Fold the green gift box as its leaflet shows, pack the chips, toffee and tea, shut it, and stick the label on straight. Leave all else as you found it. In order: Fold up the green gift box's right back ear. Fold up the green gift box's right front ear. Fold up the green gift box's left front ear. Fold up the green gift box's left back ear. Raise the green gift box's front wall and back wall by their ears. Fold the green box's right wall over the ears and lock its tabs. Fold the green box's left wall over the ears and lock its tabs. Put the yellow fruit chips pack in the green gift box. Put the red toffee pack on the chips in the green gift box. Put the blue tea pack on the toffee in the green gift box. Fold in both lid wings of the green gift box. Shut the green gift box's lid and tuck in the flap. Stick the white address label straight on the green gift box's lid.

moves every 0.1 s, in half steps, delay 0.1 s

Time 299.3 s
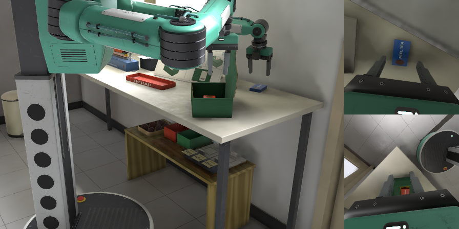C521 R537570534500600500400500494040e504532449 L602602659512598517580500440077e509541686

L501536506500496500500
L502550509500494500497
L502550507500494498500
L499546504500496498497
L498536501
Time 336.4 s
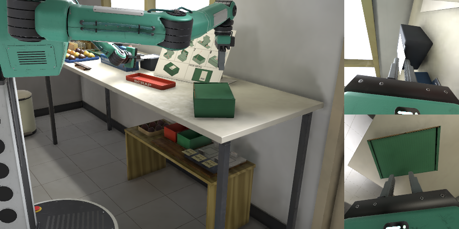C521 R547577589500600500502500600036e500532509 L457602758555516582486598490000e360528720

L499500497
L499500497500498500500
hold
hold
hold
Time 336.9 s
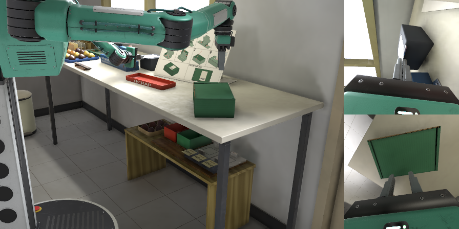C521 R547577589500600500502500600036e500532509 L457602758554516582486599490000e361528720

L495478491
L494454486
L491438478
L493434474
L503444462
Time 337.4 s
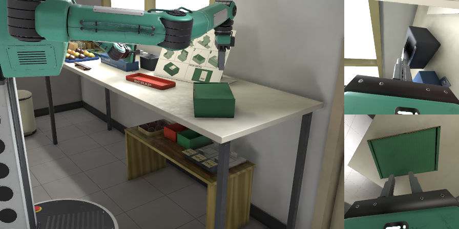C521 R547577589500600500502500600036e500532509 L456592754554517583486598490000e353524719

L511456445
L500472427500502500500
L478486413500504500500
L454494406501506498500
L448500401501506498500
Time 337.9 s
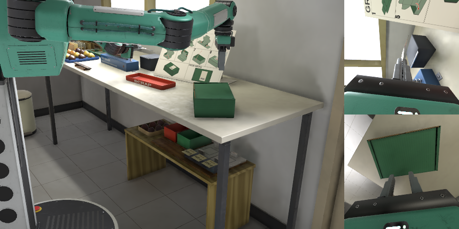C521 R547577589500600500502500600036e500532509 L453585735556517581486598490000e350523718

L464502396502508501500
L494504390502510501500
L526504392500512500500
L552502398500514500500
L567500404500514500500e604542511
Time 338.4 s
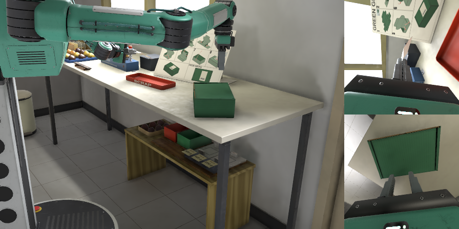C521 R547577589500600500502500600036e500532509 L454586708563517575484598491000e360528720

L573500406501514498500e615536507
L576496408501514498500
L575500410500514500500
L573500409500514500500
L574498407500514500500e614532476
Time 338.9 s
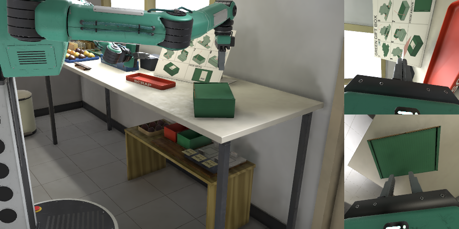C521 R547577589500600500502500600036e500532509 L474587684572516567484599493000e389538719

L573500406500512500500e615530470
L573498406500512500500e610528462
L569498405500514500500e601526458
L565498403500514500500e594526454
L562498401500514500500e593524446
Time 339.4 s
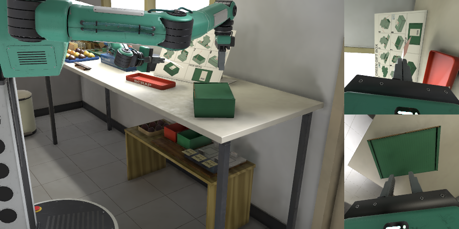C521 R547577589500600500502500600036e500532509 L493587660580516558483598495000e418545709

L560500400500514500500
L557498397500514500500
L555498393500514500500e580524432
L550498393500512500500e578516431
L547498394500512500500e571516428
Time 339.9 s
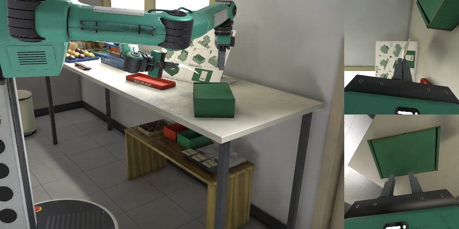C521 R547577589500600500502500600036e500532509 L508588633586517548483598497000e440551692

L546498391500514500500e566516425
L545500391500514500500e559516424
L544500392500514500500e556512423
L544500392500514500500e550510420
L543504394500512500500e546510420
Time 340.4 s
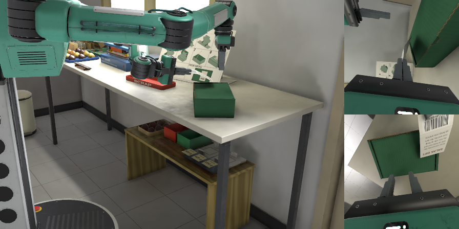C521 R547577589500600500502500600036e500532509 L521588604591517538482598499000e455555672

L540510399500512500500e538514423
L531514419500510500500e526514437
L519514443500508500500
L508510470
hold
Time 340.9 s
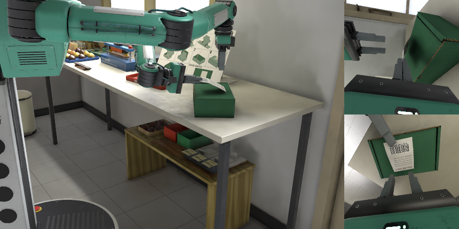C521 R547577588500600500502500600036e500532509 L528591585593517531482598501000e462558657

hold
hold
hold
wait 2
L499498502
hold
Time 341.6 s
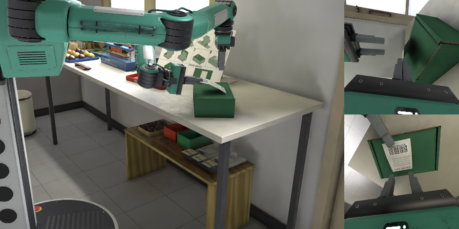C521 R547577588500600500502500600036e500532509 L528591585594517531482598501000e462558657

L497498501
hold
hold
R500518500 L500506500500502500500
R504540500500502500500 L500516500500504500500
R507562499 L499522502
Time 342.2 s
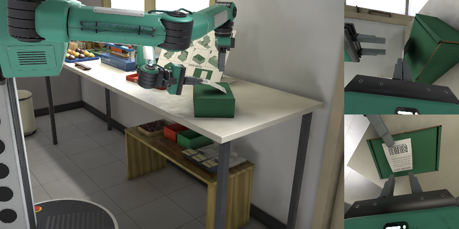C521 R548581589500600500503500600036e500534509 L528593586594517530482598501000e461559658

R508570497 L499524502
R506564496 L498524499
R506550496 L498520499
R503536499 L498512499
R498528499
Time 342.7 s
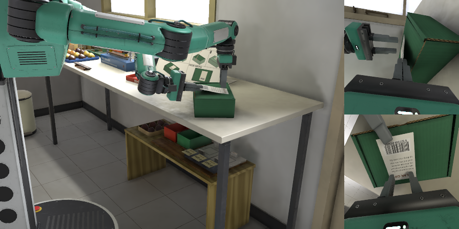C521 R550597588500600500503500600036e498541511 L529599586594517530482598501000e460562657

R496524500
R498522499
R498512499
hold
R498508499
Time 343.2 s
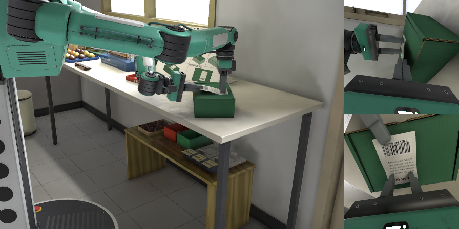C521 R550600588500600500503500600036e498543511 L529599586594517530482598501000e460562657

hold
L496498500500500500510
L496498498500500500509
hold
L498498499
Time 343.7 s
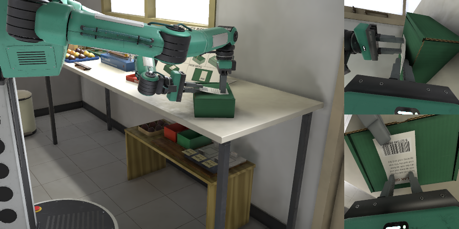C521 R550600588500600500503500600036e498543511 L528599586594517530482598501008e460562657

L497498501
L484496497e503496499
L467492490500500500540e502498496
L458488486501500498540e500504496
L453482486501500498540e500504496
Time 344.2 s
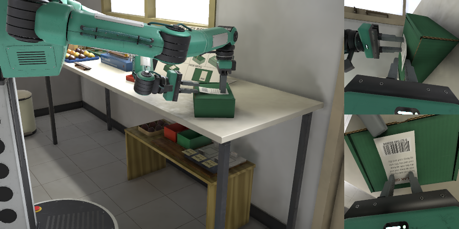C521 R550600588500600500503500600036e498543511 L523596585594515530484599501037e460561657

L437478478499500502523e502504492
R501506498 L426472473e503504488
R501496498 L430470475e505502489
R494484499 L452466485
R462480499 L473478491
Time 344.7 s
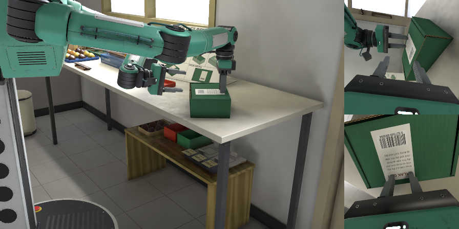C521 R550599588500600500503500600036e498543511 L508589580594516530483599501060e461561654

R432488502
R445510500
R475524501
R496522500
R497506501
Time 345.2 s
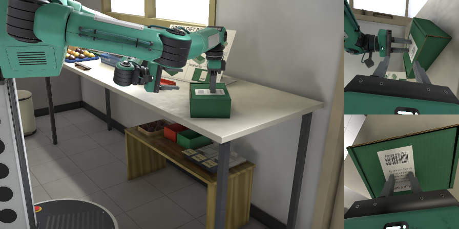C521 R540601589501600500503500600036e498545506 L507588579594516530483599501060e462561654

R498494499
R491482500
R462480501
R432490502
R444512501
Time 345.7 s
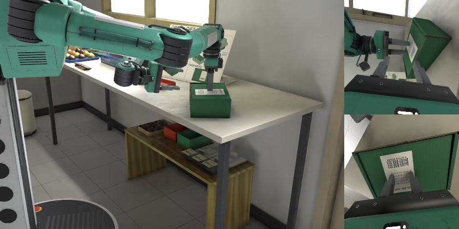C521 R533598589500600500503500600036e498545503 L507588579594516530483598501060e462561654

R476526499
R496520500
hold
hold
hold
R500482500
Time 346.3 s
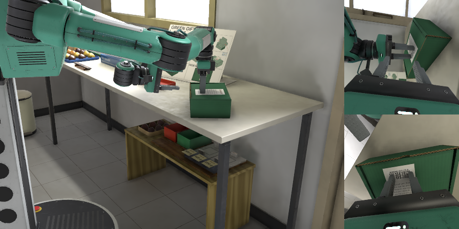C521 R530601589501600500503500600036e498546502 L507588579594516530483599501060e462561654

R504454500502500501540
R524424501502500501540
R546410498500500500540
R559408498500500500531
R563416498
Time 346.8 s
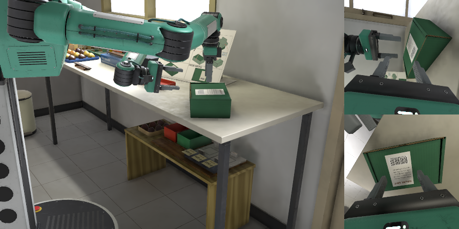C521 R538583589500600500503500600090e500536504 L507588579594516530483599501060e462561654

R555432498
R537450498
R519472498
hold
hold
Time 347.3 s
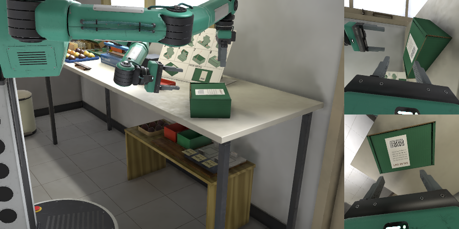C521 R547572588500600500503500600090e500529509 L507588579594516530483598501060e462561654

hold
L485488490500500500530
L469478476e500514482
L456470463500502500500e471572477
L452466461e442620474
L458470468e439614470
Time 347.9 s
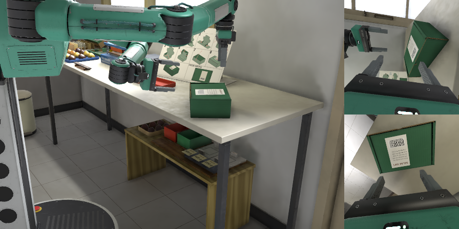C521 R547572588500600500503500600090e500529509 L501583574594517529482598501090e456574649

L467474477e455578469
L482486487e474540481
R498498499
hold
hold
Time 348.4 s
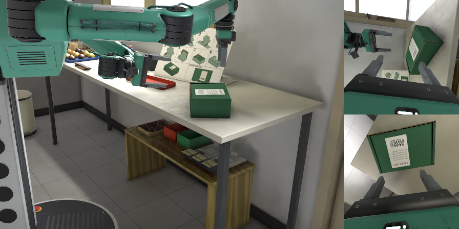C521 R547572588500600500503500600090e500529509 L496579570594517529482598501090e450585645

hold
hold
hold
hold
hold
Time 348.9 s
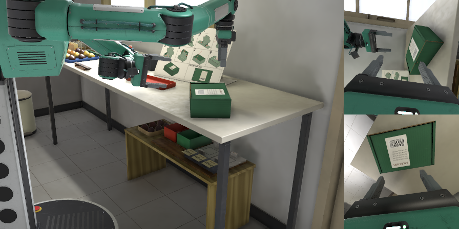C521 R547572588500600500503500600090e500529509 L496579570594516529483598501090e450585645

hold
hold
hold
hold
hold
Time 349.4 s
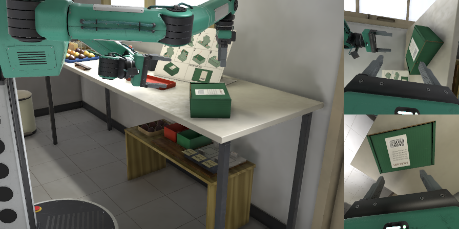C521 R547572588500600500503500600090e500529509 L496579570594516529483598501090e450585645

done
